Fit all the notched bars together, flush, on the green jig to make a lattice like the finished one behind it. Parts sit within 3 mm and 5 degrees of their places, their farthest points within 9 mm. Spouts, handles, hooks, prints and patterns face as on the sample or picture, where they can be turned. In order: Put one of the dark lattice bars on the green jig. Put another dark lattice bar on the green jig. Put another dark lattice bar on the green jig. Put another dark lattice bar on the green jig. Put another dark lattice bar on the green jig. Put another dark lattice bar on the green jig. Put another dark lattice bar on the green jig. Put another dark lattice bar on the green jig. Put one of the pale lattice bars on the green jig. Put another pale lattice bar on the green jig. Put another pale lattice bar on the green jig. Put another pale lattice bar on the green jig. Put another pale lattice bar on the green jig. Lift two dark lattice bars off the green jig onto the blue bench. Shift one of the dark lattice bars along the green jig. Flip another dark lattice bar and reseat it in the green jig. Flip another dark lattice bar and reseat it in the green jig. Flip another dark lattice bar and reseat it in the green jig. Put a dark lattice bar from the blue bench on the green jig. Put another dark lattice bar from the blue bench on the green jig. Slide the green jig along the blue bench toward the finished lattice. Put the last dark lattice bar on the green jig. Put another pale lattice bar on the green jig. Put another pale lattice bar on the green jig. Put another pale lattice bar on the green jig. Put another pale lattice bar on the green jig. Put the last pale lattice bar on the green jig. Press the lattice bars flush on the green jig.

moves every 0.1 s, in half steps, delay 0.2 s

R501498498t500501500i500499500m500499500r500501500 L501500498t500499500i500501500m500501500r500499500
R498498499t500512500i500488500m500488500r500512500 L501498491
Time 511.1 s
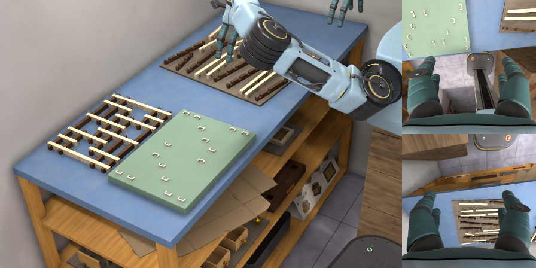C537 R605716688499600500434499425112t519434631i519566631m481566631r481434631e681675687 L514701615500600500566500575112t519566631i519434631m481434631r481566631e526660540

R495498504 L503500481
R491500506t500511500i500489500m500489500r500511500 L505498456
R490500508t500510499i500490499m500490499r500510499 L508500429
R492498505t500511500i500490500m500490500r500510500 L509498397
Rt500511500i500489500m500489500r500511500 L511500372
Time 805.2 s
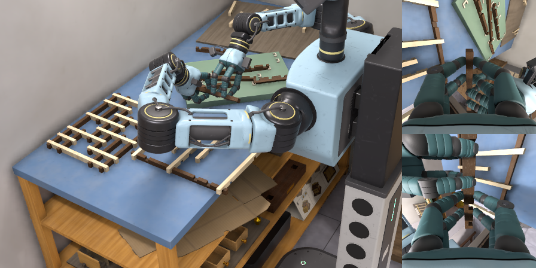C537 R501738612460571441540571559012t519486631i519514631m481513631r481485631e587712683 L486738619541571557539430560006t519512631i519489631m481489631r481512631e464693511

Rt500499500i500501500m500501500r500499500
Rt500497500i500503500m500503500r500497500
Rt500495500i500505500m500505500r500495500
Rt500491500i500509500m500510500r500491500
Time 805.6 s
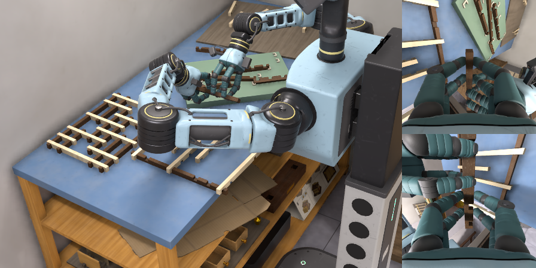C537 R501738612461571441539571559015t519484631i519515631m481515631r481484631e587712683 L486738619541571557539430560005t519511630i519490631m481489631r481512631e464693511

Rt500493500m500508500r500493500
Rt500496500i500505500
Rm500502500
hold
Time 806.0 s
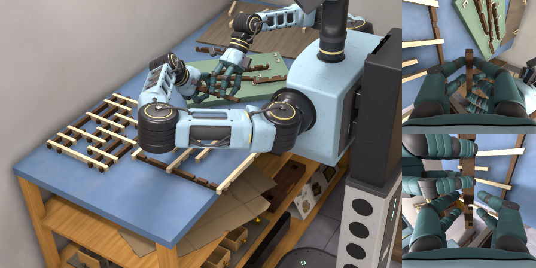C537 R501738612461571441540571559031t519476631i519523631m481523631r481476632e587712683 L486738619541571557539430560005t519511630i519490631m481489631r481512631e464693511

R501498498499500502500 L501498498503500499500
R503500499495500504500 L501500498507500497500
R503500499487500509500 L501500498513500491500
R504502500476500515500r500501500e539516501 L501502498522500483500
R504504500467500522500 L500502496531498477500
R503506502462502526500 L500504496538498474500
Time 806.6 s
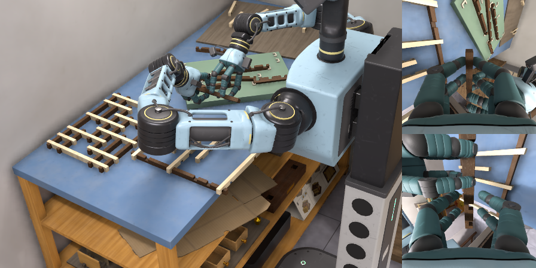C537 R501738612459569440538573557032t519476631i519524631m481524631r481475631e588713683 L486738619542569559538428558005t519511630i519490631m481489631r481512631e464694510

R503506502458502528500 L499506494542498472500
R503506502457502527500 L499506494542498472500
R505508503456502529500 L498506496543498470500
R506508502456502529500 L498506496543498470500
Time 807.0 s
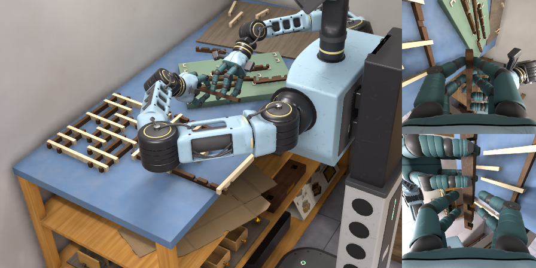C537 R501738612452551428529586542032t519476631i519524631m481524631r481476631e597717682 L486738618550552570527414544005t519511630i519490631m481489631r481512631e465703504

R507508500456502529500 L499508497544498471500
R506508499458502528500 L499508497542498472500e522576488
R506508499461502525500 L499506497541498474500e522570495
R504506498468502520500 L499504497533498478500
